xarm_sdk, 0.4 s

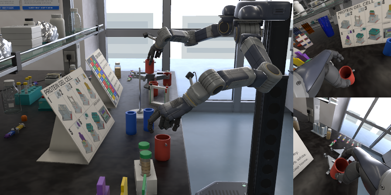R 538 -301 191, 31 -9 -95, 9 -99 13, 48, tips 15 15 124, 24 77 125, 6 77 125, -10 43 56, -22 42 51. L 456 637 120, 22 -28 -93, -93 -35 -12, 73, tips 15 -3 124, 23 -91 126, 6 -91 126, -10 -40 66, -21 -39 60. Base. Camera 463 1711 545, 5 -96 -28, -100 -5 0
right.set_servo_cartesian([538.0, -301.3, 191.4, 172.4, -17.4, 7.3])
right.set_gripper_position(421)
right.move_thumb(15.4, 14.8, 124.5)
right.move_index(24.1, 77.4, 125.1)
right.move_middle(6.1, 77.4, 125.1)
right.move_ring(-10.1, 43.2, 55.8)
right.move_little(-22.1, 42.0, 50.6)
left.set_servo_cartesian([456.5, 636.6, 119.6, -172.7, -19.6, -71.6])
left.set_gripper_position(645)
left.move_thumb(14.8, -2.9, 124.3)
left.move_index(23.4, -90.7, 125.6)
left.move_middle(6.2, -90.9, 125.7)
left.move_ring(-9.8, -40.5, 66.1)
left.move_little(-21.5, -38.9, 59.6)
base.move(0.0, 0.0, 0.0)

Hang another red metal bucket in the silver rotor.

right.set_servo_cartesian([538.2, -300.2, 188.1, 172.5, -17.3, 7.0])
right.set_gripper_position(292)
right.move_thumb(20.1, 60.7, 107.5)
right.move_index(21.7, 54.1, 119.0)
right.move_middle(5.5, 53.8, 117.1)
right.move_ring(-10.2, 43.4, 55.6)
right.move_little(-21.7, 42.0, 50.5)
left.set_servo_cartesian([456.3, 640.8, 103.0, -172.7, -19.1, -71.1])
left.set_gripper_position(648)
left.move_thumb(14.9, -2.6, 124.3)
left.move_index(23.4, -90.9, 125.6)
left.move_middle(6.2, -91.0, 125.7)
left.move_ring(-9.9, -40.3, 65.5)
left.move_little(-21.7, -38.9, 59.3)
base.move(0.0, -0.1, 0.0)
